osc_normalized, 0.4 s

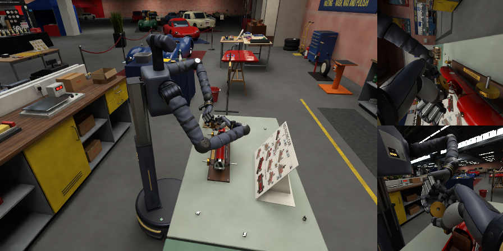R 359 -175 179, -71 49 -52, 21 84 51, 29, tips 15 16 124, 14 75 126, 6 44 65, -10 43 57, -21 41 52. L 352 -167 178, 26 -69 -68, 87 48 -16, 24, tips 15 -19 124, 15 -74 125, 6 -44 65, -10 -41 57, -21 -41 52. Base. Camera -188 -1312 892, 27 83 -49, 95 -32 -3

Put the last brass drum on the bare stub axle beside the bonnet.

[0.000, 0.000, 0.000, 0.000, 0.000, 0.000, 0.27, -0.001, -0.009, 0.000, -0.001, 0.028, -0.001, 0.000, 0.000, 0.039, 0.001, -0.001, 0.028, -0.003, -0.014, 0.033, 0.001, 0.000, -0.003, 0.000, 0.000, 0.000, 0.81, 0.000, 0.000, 0.000, 0.000, 0.000, 0.000, 0.000, -0.006, -0.009, -0.003, -0.015, -0.007, 0.000, 0.000, 0.000, 0.000, 0.000, 0.000]
